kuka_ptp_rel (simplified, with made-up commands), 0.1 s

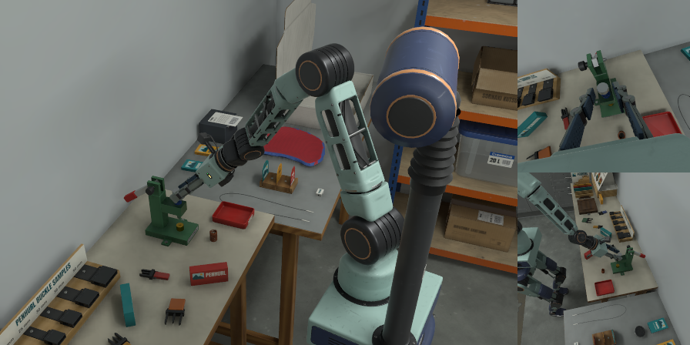R joints 20 24 3 123 -68 -21 -133, 604 -86 161, 70 13 -70, 16 -99 -2, 42. Torso joints 399. Base. Camera -209 946 1121, 40 -72 -57, -87 -49 1

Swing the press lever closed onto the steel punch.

PTP_REL {A1 0.27, A2 -0.38, A3 0.39, A4 -0.15, A5 -1.45, A6 0.57, A7 1.46}
